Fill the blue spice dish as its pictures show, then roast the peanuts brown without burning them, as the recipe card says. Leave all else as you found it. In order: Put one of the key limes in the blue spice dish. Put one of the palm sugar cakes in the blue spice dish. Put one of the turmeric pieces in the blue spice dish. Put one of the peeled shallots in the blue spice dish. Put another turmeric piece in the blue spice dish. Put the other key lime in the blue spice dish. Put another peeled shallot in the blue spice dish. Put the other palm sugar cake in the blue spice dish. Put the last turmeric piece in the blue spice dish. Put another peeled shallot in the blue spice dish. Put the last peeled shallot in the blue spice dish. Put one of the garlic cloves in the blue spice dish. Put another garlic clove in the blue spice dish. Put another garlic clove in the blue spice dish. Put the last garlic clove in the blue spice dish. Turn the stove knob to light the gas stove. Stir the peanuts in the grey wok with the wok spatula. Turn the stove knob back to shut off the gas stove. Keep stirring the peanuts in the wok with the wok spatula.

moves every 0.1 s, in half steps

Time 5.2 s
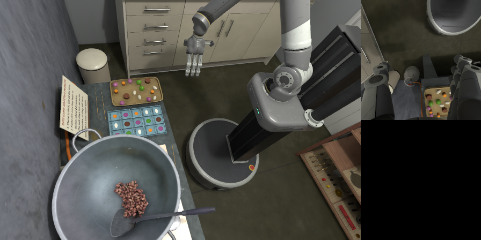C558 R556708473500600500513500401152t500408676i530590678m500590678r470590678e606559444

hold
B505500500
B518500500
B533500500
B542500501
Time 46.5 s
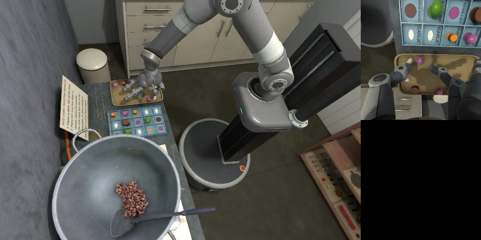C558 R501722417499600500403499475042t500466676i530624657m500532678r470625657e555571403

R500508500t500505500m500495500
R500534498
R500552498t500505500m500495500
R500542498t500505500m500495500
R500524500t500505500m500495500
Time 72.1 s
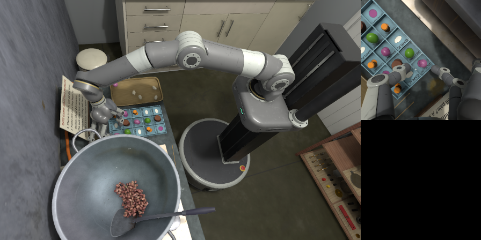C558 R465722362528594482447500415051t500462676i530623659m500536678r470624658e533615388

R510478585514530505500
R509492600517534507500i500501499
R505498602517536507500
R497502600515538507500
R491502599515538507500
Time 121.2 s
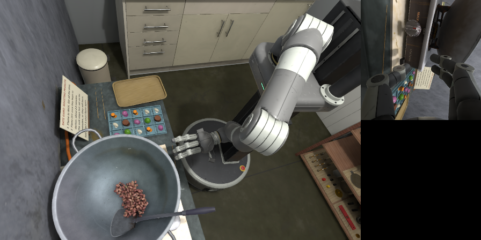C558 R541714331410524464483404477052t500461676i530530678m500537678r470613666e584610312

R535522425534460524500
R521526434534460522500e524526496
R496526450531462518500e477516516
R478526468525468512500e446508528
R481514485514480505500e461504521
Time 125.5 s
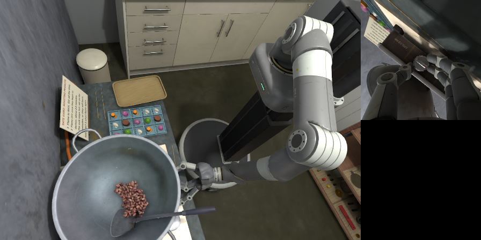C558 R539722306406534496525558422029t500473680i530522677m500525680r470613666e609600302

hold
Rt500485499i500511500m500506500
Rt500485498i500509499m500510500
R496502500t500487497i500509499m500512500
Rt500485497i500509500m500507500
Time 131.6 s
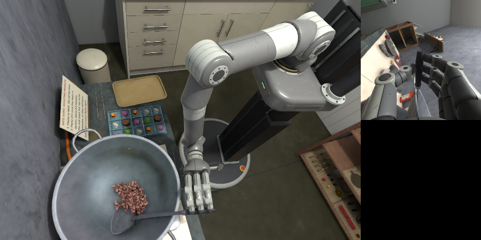C558 R555674272502476403464409522010t500478675i530512678m500511678r470511678e541594353

Ri500484493
R492492505502500496500
R465466519507496487500r500485493
R440442530513494481500
R432434533515492479500
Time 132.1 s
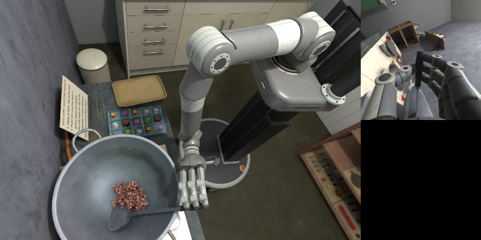C558 R548668275502481402455412516009t500478675i530512678m500511678r470511677e539583357

R432432527515492479500e506398522
R435430523515492479500
R437428521513494481500
R433428519511494483500
R429432517511494483500
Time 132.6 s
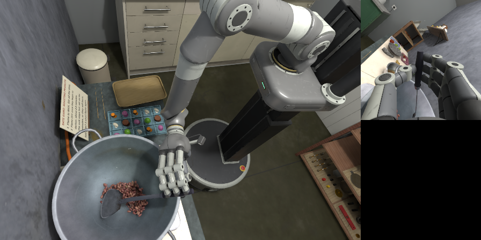C558 R529649282507493400438422501009t500478675i530512678m500511678r470510677e542557364

R425438515513494481500e519440519
R421442516515492481500e517452515
R419444514513492481500e513464515
R415450512513494479500
R413456510515494479500
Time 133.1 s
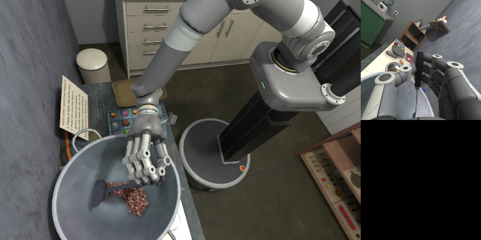C558 R507633286514505401424437486009t500478675i530512678m500511678r470510677e546545369

R426468507515494479500
R478500504507498481500
R524522502501500482500
R542516501501502482500
R540502501501502482500
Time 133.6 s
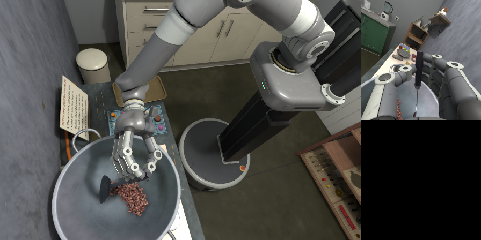C558 R503633287518508402413454480009t500478675i530512678m500511678r470510677e545546372

R538494501501500482500
R536490501501498482500
R536484501501498482500e510480501
R536476501501500482500e516472499
R530458500507500483500
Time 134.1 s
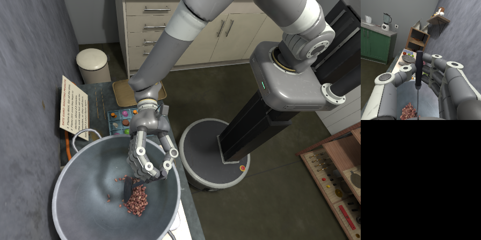C558 R513629287519506402407470480009t500478675i530511678m500511678r470511677e548540372

R524444500513498487500
R524452502517500487500
R526470502519500485500
R526486498517500487500
R516504499513502491500
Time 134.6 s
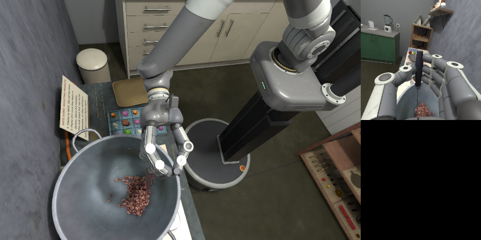C558 R520619287520518404404486477009t500478675i530511678m500511678r470511677e559525372

R494530500506500504500
R472546502497496516500
R462544501493496519500
R462532501493498519500
R466522500493498521500
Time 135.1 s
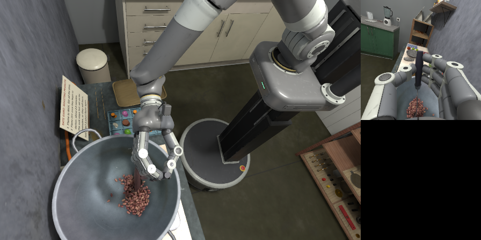C558 R514629287520519404406475476009t500478675i530511678m500511678r470511677e553533371

R466512500493498521500e483528493
R468494500489498517500e488520499
R476480498485500513500
R480482497477502512500
R482490497473500510500
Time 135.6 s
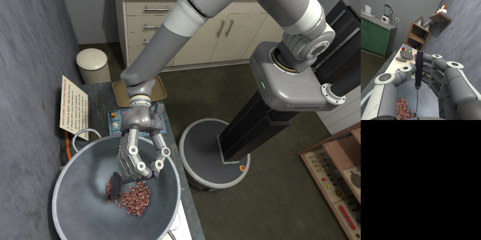C558 R506627287518509402411458480009t500478675i530511678m500511678r470511677e548541372

R480500495471500508500
R481506491471502508500
R483516489471502508500
R485520489475502508500
R490514495486502505500
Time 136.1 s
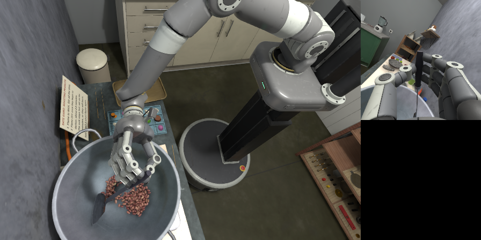C558 R501630284518484403415448493009t500478675i530512678m500511678r470511677e538559377

R498502498
hold
hold
R514512505501498492500
R531520510503494486500
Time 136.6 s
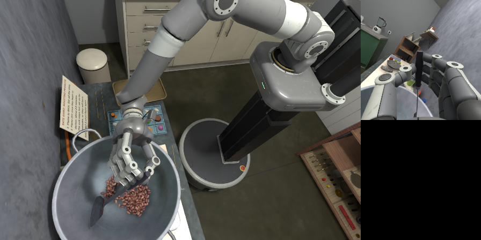C558 R502631284518483403414450493009t500478675i530511678m500511678r470511677e537560377

R537510511505494484500
R535496508507494483500
R534490506509496483500
R534484506509496485500e518460493
R530468506509496485500
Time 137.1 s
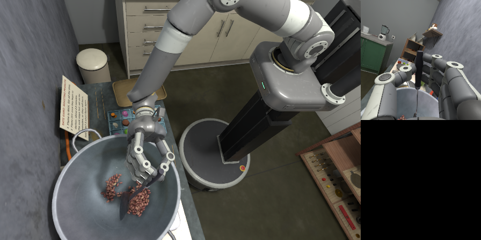C558 R512631287519487403407465486009t500478675i530511678m500511678r470511677e540553378

R526454504509498487500
R526454504509498487500
R528458504511496485500m500483492
R530462502511496483500
R530466500511498483500
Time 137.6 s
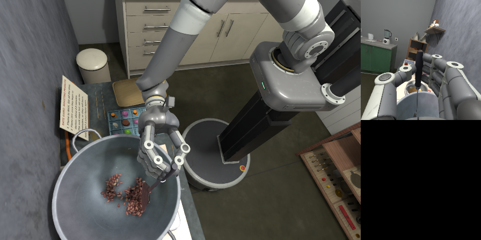C558 R519619288520494402404481481009t500478675i530511678m500511678r470511677e548537379

R528476500511498485500
R522492500511498489500
R500526500506500500500
R476552498501500514500e477538482
R464552499499500520500e474544480
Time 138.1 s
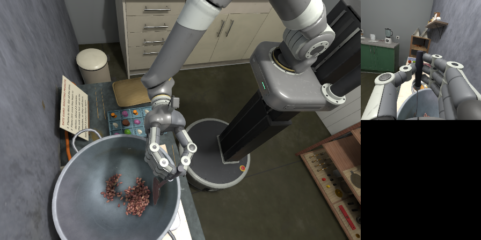C558 R522622287520500402403485480009t500478675i530512678m500511678r470511677e550536377

R462538499499500520500
R466528500499500520500
R464524501499500520500
R462520499499500520500
R464512499501502520500
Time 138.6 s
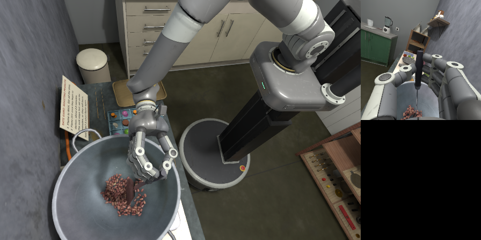C558 R511631287521503402408467479009t500478675i530512678m500511678r470510677e545544374

R468490502507502518500
R472468502513500515500
R474468504517500515500
R476486506521500517500
R472504506521498517500
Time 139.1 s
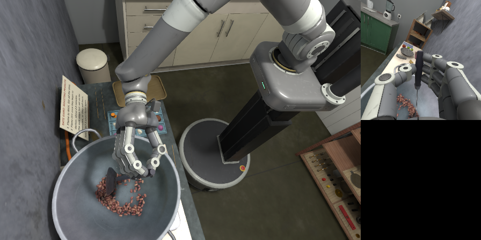C558 R503627288519519404414457474009t500478675i530512678m500511678r470510677e550537371

R476514506519498513500
R500524502508500499500e505502482
R526524498499504488500
R536516495495504484500
R536502495493504482500
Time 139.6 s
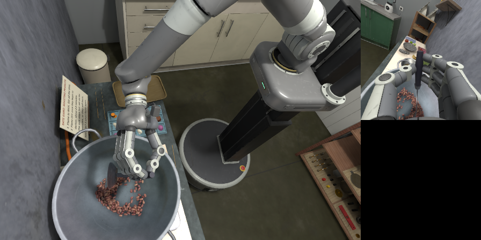C558 R505632288519524405412461472009t500478675i530512678m500511678r470510677e551538368

R536492497495504482500
R536488499495502482500
R534478498491500485500
R528470498489500485500
R522464500485500487500
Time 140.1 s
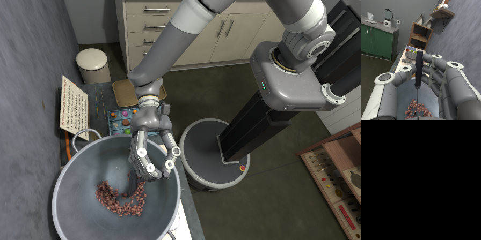C558 R514627287520513403406474477009t500478675i530512678m500511678r470511677e551535372

R520462503481500487500
R520468503479500487500
R520478503477500488500
R522480502477500488500
R522480500477498488500
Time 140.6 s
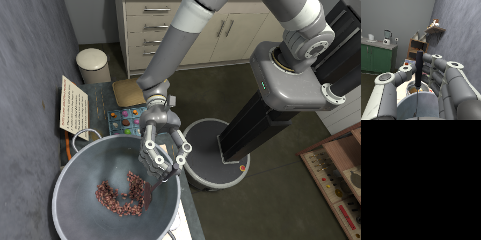C558 R520619288520492402403481482009t500478675i530512678m500511678r470511677e548538379

R522486500477498488500
R518492501479498489500e479534512
R510496499487498493500
hold
hold
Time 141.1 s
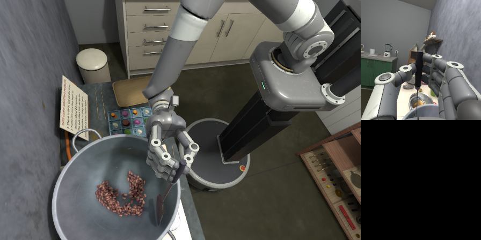C558 R524616287520477405402487483009t500478675i530512678m500511678r470511677e544544382

R500500502
hold
hold
R486532501501502508500
R472560500501504516500
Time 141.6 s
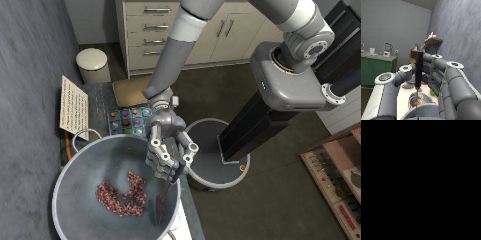C558 R523619288520478405403484483009t500478675i530512678m500511678r470511677e543546382

R464558499503504518500
R464540497505504520500
R468528498507504520500
R466520498507504520500
R464516499507504520500
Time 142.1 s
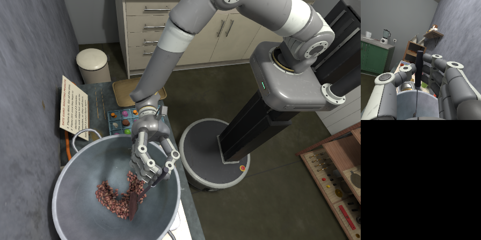C558 R513630287521486403407467485009t500478675i530512678m500511678r470510677e540554378

R464508499507504520500e505498480
R468486500507502518500
R472466498509502515500
R470470500509502517500
R466486500511502519500
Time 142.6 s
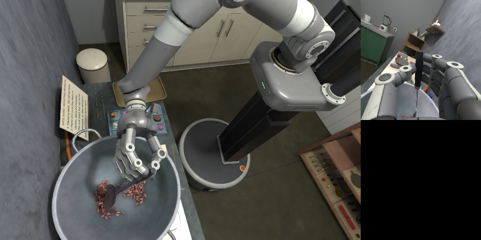C558 R504627287520497402413453483009t500478675i530512678m500511678r470510677e543548374

R464506501511502519500
R470518502511502515500
R498526502508502501500
R528524502503500488500
R544516501501500480500
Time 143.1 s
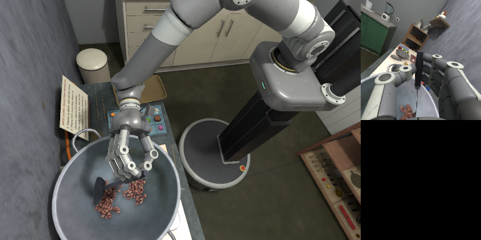C558 R501632287520506402415451480009t500478675i530512678m500511678r470510677e543548372

R542502501501500480500
R540492501501500480500
R540486503501500480500e512478501
R538476501501500480500
R536466499505498482500
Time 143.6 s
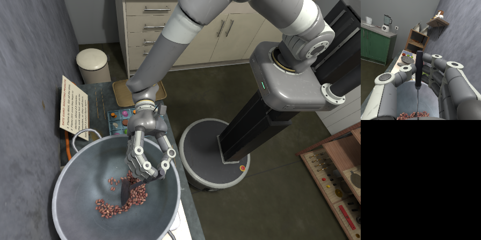C558 R512630287520503402407468480009t500478675i530511678m500511678r470511677e546543373

R530456502511498485500
R524452502517500487500
R524454500521502486500
R526464500523500486500
R526476500523500486500t500528487m500482491r500486494
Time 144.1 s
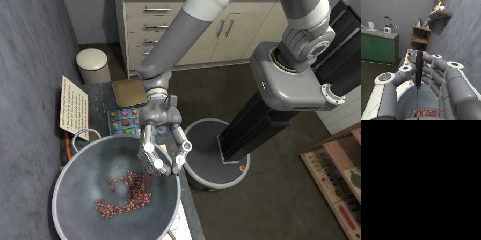C558 R520619288520516403404485477009t500478675i530511678m500511678r470511677e558526373

R520490503519502491500
R500522502508500501500
R478550500499496512500e469538482
R464552499493496517500e461548483
R464538501491496517500
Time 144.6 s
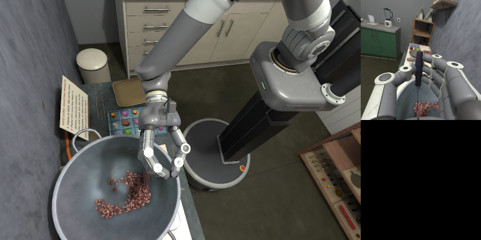C558 R518626287521522405405483475009t500478675i530511678m500511678r470511677e557529370

R470526502493496519500
R468520502493498519500
R466518500491498519500
R466510500491498517500
R474488500487500513500
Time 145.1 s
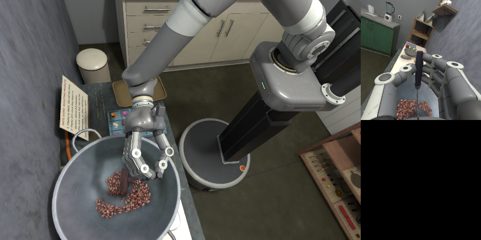C558 R508631288520518404410466474009t500478675i530511678m500511678r470511677e550538370

R484470499481500509500
R484478499477500510500
R482496497475500510500
R479504493473502510500
R479504491473502510500
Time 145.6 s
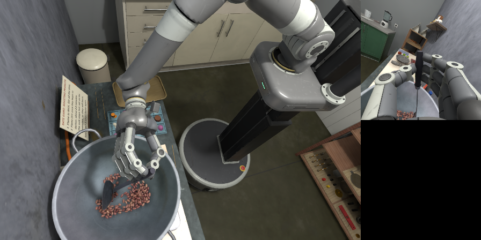C558 R503627287519498402413453484009t500478675i530511678m500511678r470511677e543547375

R481512491475502508500
R483520491476502508500
R489516493
R496504498494500502500
R502498502
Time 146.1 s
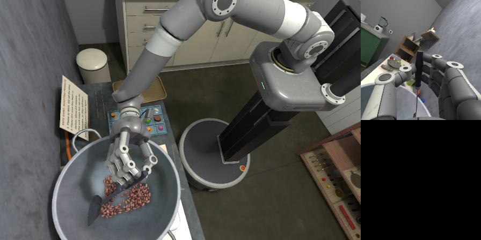C558 R500630285519484403416446492009t500478675i530511678m500511678r470510677e537561378

hold
R502502500502502498500
R516510501506502494500e505490490
R532518506507500487500e507486489
R539512507507498483500
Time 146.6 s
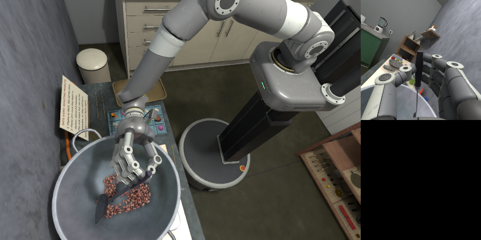C558 R503632285518486403413451491009t500478675i530511678m500511678r470510677e538559376

R536500505507498481500
R534490506509496483500
R536484505509496483500
R534470504507496483500
R530458504507496483500
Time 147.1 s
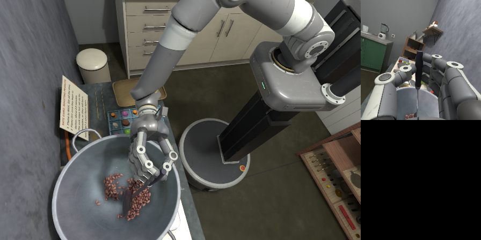C558 R513629287518490402406467486009t500478675i530511678m500511678r470511677e542549377

R528454502509496485500
R528454502509498485500
R530456502509498483500
R530462502511498483500e534450498
R530476500509498483500e530460494
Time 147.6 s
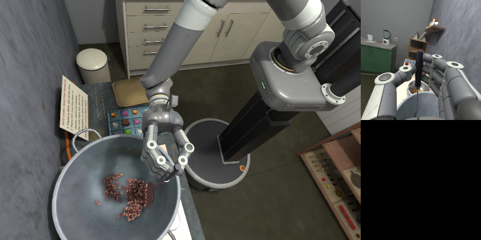C558 R521617287519496402403484482009t500478675i530511678m500511678r470511677e551534378

R526492498509498487500
R500524500504500500500
R474552502501500514500
R462554501499500520500
R462540499499500520500
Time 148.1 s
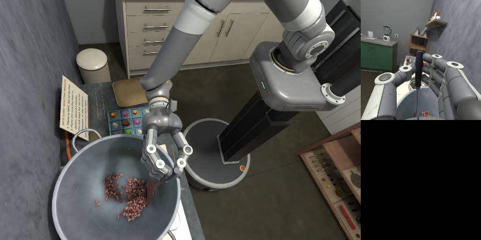C558 R519625287519500402403482481009t500478675i530511678m500511678r470511677e549537376

R466528498499500520500
R464524501500500522500
R460520501500500522500
R462512499501502520500
R470488500507502518500e515482485
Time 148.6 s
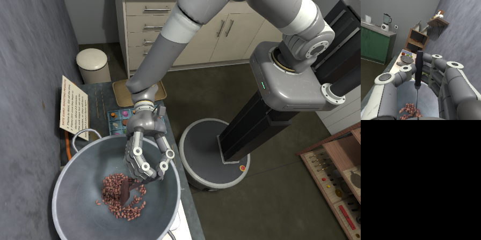C558 R509631287519504402409463481009t500478675i530511678m500511678r470510677e545545374

R476466502513502515500e531458482
R476468504519500515500
R474486506523498514500
R471502508523498514500
R475514508519500513500
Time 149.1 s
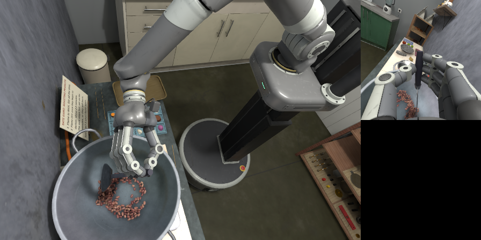C558 R502627288518524404415455473009t500478675i530511678m500511678r470510677e552536369

R500522502508502501500
R526526498499502490500
R536516495495504484500
R536502495493504482500
R536494495493502482500
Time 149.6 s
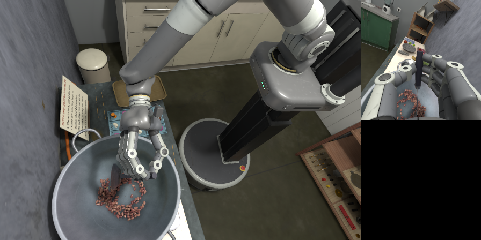C558 R507632288518522404411463475009t500478675i530511678m500511678r470511677e552537369

R534490498493502482500
R532482498493502482500
R530472498489502485500
R522464500485500487500
R518462501481500489500
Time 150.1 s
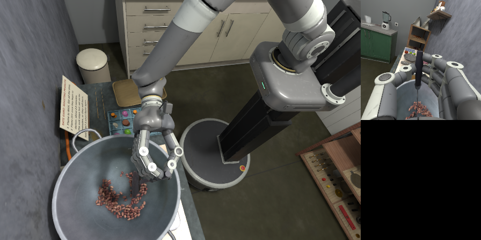C558 R515625287519510402405475479009t500478675i530511678m500511678r470511677e551535373

R516470501477500490500e485514519
R520482501475498490500e475528518
R520486501475498490500e472534522
R518486501475498490500e472536524
R518490501475498490500e471542520
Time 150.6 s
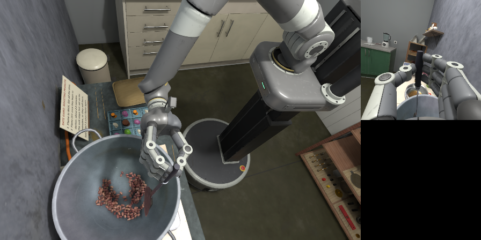C558 R520619287519487403403481484009t500478675i530511678m500511678r470511677e546541379

R516498501477498490500
R510502499
R504500500496500498500
R502498500
hold
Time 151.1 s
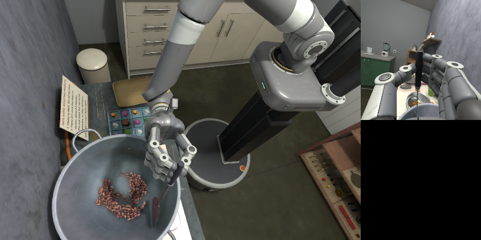C558 R523618287519476405402484485009t500478675i530511678m500511678r470511677e542546382

R496504500
R486528499503504508500
R476550496505506516500
R470548496505506518500
R466534498505506518500
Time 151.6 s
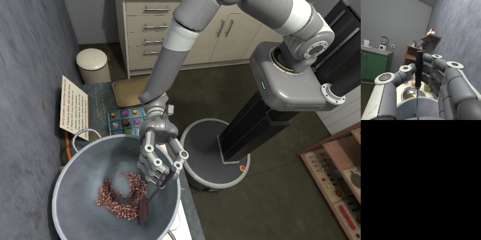C558 R518627286517480404404475488009t500478675i530511678m500511678r470510677e540552379

R466524500507504518500
R468518500509504519500e503502482
R466512498509504519500e507494479
R466500498507504518500e509490483
R470482500509504515500
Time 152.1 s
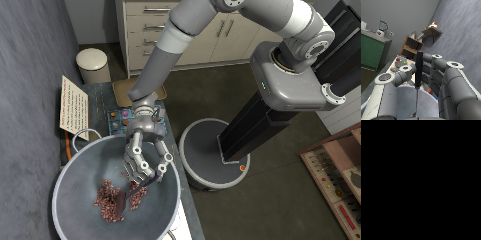C558 R508631286517490402409460488009t500478675i530511678m500511678r470510677e541552375

R474468502511502515500
R472472502511502517500
R468488500511502517500
R466506502513502517500
R472518502511502513500
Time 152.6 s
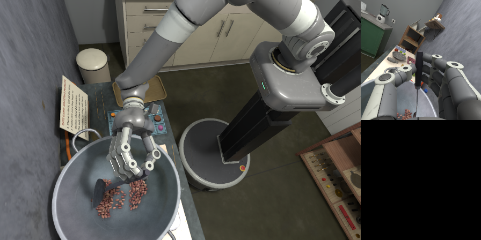C558 R499628286516504401416448485009t500478675i530511678m500511678r470510677e545546372

R500524502506500500500
R528526502503500488500
R540514501501500482500
R542502501499500480500
R542492501499500480500
